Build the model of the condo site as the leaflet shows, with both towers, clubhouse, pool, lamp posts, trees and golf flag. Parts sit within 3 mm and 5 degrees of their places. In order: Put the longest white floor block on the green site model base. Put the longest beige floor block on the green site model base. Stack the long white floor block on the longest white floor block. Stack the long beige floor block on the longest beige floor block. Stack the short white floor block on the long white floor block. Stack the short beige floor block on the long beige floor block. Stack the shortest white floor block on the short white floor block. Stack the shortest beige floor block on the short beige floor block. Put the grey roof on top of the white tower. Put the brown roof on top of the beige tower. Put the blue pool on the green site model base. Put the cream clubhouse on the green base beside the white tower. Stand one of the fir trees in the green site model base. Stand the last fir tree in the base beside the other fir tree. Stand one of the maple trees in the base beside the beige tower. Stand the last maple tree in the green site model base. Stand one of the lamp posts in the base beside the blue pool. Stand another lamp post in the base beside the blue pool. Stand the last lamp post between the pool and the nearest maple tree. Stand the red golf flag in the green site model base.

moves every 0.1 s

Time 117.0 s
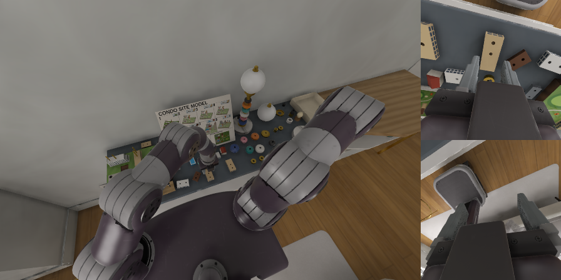C556 R576684314500600500600500508094e569557308 L499703340500600500407500464042e482584310

hold
hold
hold
hold
hold
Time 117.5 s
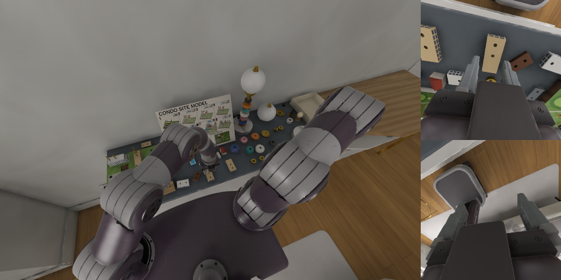C556 R576684314500600500600500508094e570557308 L500703340500600500406500465042e483585310

L498508500
L496516500
L496519499
L498518499501500500500
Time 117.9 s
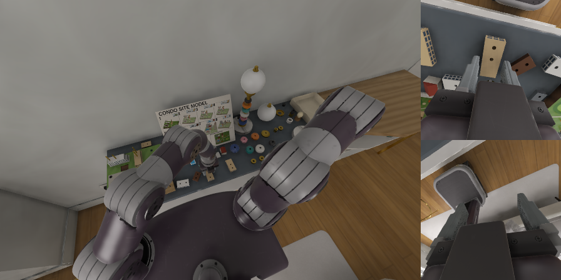C556 R576684314500600500600500508094e570557308 L499709340500600500406500465042e483590311

L499514499
L500510499
L500506499
L499504499
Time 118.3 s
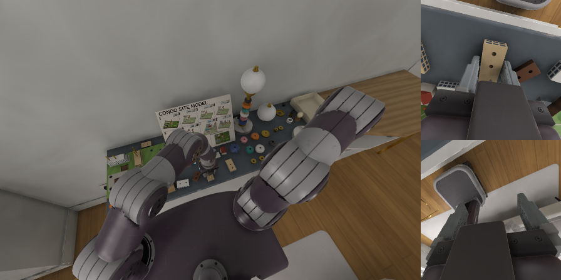C556 R576684314500600500600500508094e570557308 L499714340500600500406500465042e483594312

hold
hold
hold
hold
L500499500500500500460
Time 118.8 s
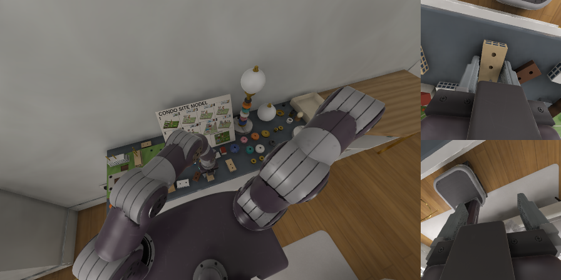C556 R576684314500600500600500508094e570557308 L498714340500600500406500465042e483595312

L500499500500500500460
L499499499500500500465
hold
L500498499
L500493499
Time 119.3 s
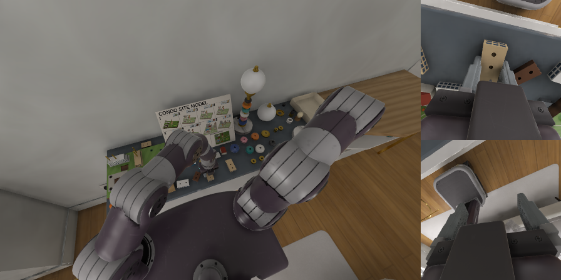C556 R576684314500600500600500508094e570557308 L499714340500600500406500465035e483595312

L499487499
L497477499500498500500
L492469501500494500500
L478472504500481500500
